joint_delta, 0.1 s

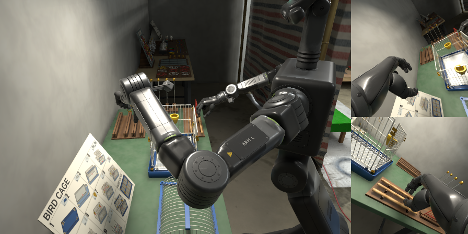R joints 42 72 -69 93 122 -9 -52, 499 -343 89, 33 20 -92, 80 46 39, 19, tips 15 30 124, 24 64 125, 6 64 125, -10 40 66, -21 39 60. L joints 63 71 -41 105 98 -58 -11, 488 291 377, 26 -22 -94, -72 61 -35, 55, tips 15 -12 124, 24 -82 125, 6 -82 126, -10 -40 66, -21 -39 60. Torso joints 379. Base. Camera -41 916 752, 45 -78 -44, -87 -49 -2

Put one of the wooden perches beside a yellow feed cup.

R503500497501497501503501t500499500i500500500m500500500r500500500l500500500 L500500500500500500500501t500500500i500500500m500500500r500500500l500500500 B500500500
